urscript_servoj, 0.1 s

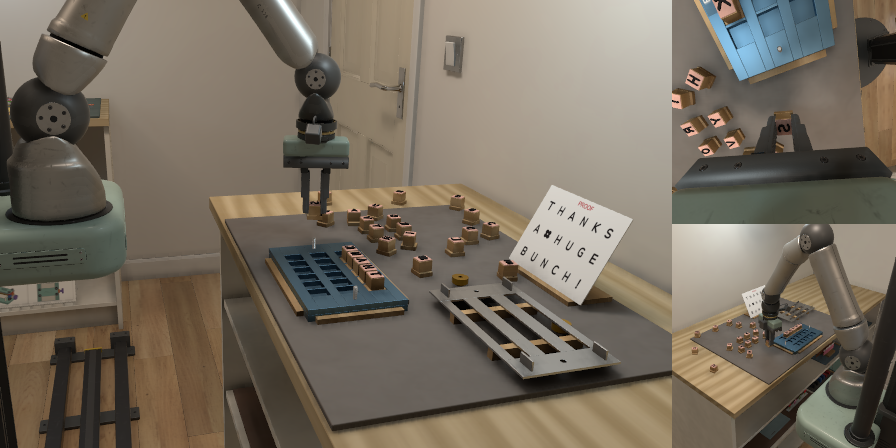R joints -8 25 -20 121 14 37 83, 460 -64 72, 0 0 -100, -97 25 0, 19. Torso joints 522. Base. Camera 140 -1156 411, 30 90 -31, 95 -30 3
servoj([-0.1439, 0.4279, -0.3477, 2.1126, 0.2456, 0.6398, 1.4477])
rq_move(211)
set_torso([0.522])
set_base([0.000, 0.000, 0.0000])

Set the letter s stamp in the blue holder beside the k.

servoj([0.0085, 0.4540, -0.3294, 2.0344, 0.2301, 0.6895, 1.2133])
rq_move(255)
